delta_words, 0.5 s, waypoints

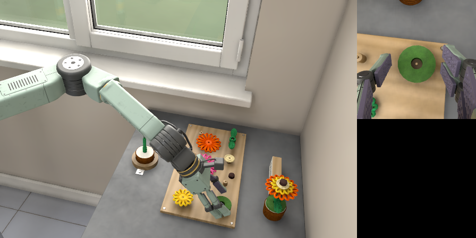R 147 774 590, 61 79 -7, -11 0 -99, 69. Base. Camera 822, 2 64 77, 100 -4 0

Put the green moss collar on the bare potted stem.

R close 20
